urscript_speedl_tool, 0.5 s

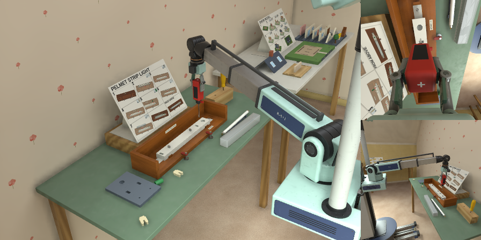R 44 848 1776, 0 100 -1, 76 -1 -65, 41. Base. Camera 1107, -3 50 86, 100 5 0

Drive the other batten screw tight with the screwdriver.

speedl(in_tool([0.146, -0.014, 0.068, 0.00, 0.00, 0.00]), a=5)
rq_move(171)
set_base([0.000, 0.000, 0.000])
